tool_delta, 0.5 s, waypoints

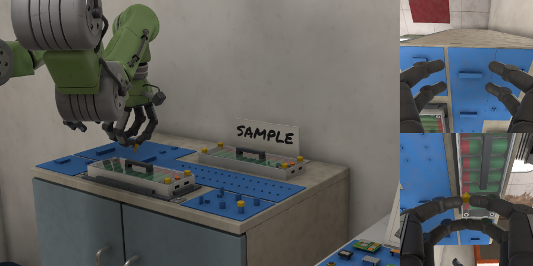R -164 358 1351, -13 99 10, -64 0 -77, 7, tips 18 -11 132, 18 11 131, -18 6 129, -18 -6 129. L -278 360 1543, 0 100 0, 65 0 76, 59, tips 18 38 139, 18 -38 138, -18 -38 139, -18 37 138. Base. Camera 427, -1 24 97, 100 4 0

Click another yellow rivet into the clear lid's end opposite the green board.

R430499526500498500493t500511493i499484490m500489493r500512493 L500500500500500500499t500500500i500500500m500500500r500500500 B500500500
